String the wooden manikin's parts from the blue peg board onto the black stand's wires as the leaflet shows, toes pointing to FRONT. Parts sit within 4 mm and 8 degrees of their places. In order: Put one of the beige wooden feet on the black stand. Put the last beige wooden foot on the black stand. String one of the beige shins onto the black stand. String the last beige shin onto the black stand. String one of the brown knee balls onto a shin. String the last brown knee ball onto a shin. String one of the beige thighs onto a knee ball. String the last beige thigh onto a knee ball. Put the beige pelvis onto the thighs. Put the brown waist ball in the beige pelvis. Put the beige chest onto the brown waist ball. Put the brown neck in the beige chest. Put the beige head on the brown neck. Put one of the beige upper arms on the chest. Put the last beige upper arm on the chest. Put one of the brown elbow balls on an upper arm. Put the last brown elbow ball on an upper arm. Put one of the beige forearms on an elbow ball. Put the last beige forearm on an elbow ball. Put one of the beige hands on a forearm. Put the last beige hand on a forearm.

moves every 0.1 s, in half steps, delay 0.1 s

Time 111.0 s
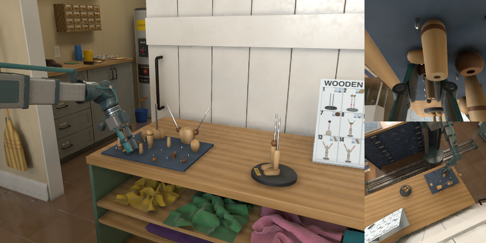C517 R453610527545586477546500589020e414556520

hold
hold
R500482500
R502464499501496502500
R505442496499488506500
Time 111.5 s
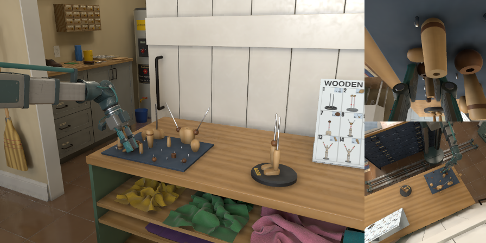C517 R453609527545587477545500589020e414555520

R517434492499478508500
R543436481499470511500
R572446468500464513500
R594452458500460513500
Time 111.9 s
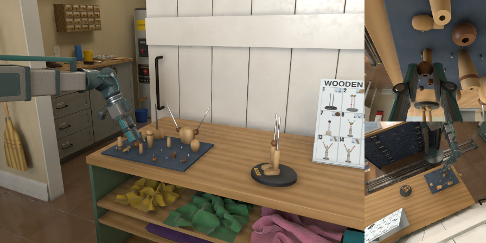C517 R457598525543589483533503594020e416545516

R606452454500458513500
R611452450500456510500
R613452449500456510500
R613452449502454509500
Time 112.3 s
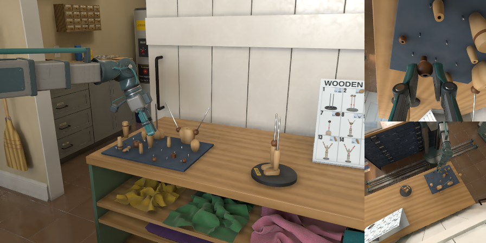C517 R475589517538592493508504600020e433537505

R614452450502454509500
R611452450502454506500
R613452449502454506500
R611452450504454505500
